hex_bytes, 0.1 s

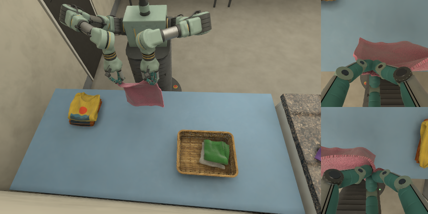R -283 725 583, -2 98 -20, -84 9 53, 3, tips 0 -13 145, -2 5 145, -10 0 144. L -97 728 570, -2 98 -21, -90 -11 -42, 2, tips 0 2 147, 5 -6 148, -15 -8 145. Base. Camera 1835, -6 87 49, 100 7 0

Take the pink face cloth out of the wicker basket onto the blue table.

800800800800800800BF3800800800800800800800800800800800800800800800AE0800800800800800800800800800800800800
